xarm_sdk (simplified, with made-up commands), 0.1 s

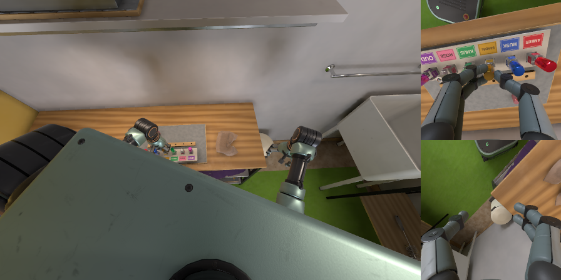R 453 -206 163, 0 0 -100, 32 95 0, 80, tips 0 -49 146, 12 48 146, -12 48 146. L 293 385 103, 0 0 -100, -22 97 0, 8, tips 0 12 144, 12 -13 146, -12 -12 146. Base. Head 22 64. Camera 108 24 865, 40 16 -90, 37 -93 0
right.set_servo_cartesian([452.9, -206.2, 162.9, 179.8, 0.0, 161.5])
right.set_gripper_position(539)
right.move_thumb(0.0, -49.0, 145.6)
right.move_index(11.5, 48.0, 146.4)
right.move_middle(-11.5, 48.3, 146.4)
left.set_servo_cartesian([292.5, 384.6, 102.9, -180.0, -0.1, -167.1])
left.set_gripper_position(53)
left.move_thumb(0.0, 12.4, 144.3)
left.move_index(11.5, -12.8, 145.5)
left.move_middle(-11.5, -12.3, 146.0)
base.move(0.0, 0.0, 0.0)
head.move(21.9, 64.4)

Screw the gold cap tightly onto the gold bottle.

right.set_servo_cartesian([452.8, -206.2, 163.0, 179.8, -0.1, 161.5])
right.set_gripper_position(541)
right.move_thumb(0.0, -48.8, 145.5)
right.move_index(11.5, 48.1, 146.3)
right.move_middle(-11.5, 48.5, 146.2)
left.set_servo_cartesian([293.1, 385.0, 102.6, -179.9, -0.1, -196.1])
left.set_gripper_position(0)
left.move_thumb(0.0, -5.7, 135.2)
left.move_index(11.5, 0.6, 140.1)
left.move_middle(-11.5, 2.3, 140.0)
base.move(0.1, -0.1, 0.0)
head.move(21.8, 64.4)
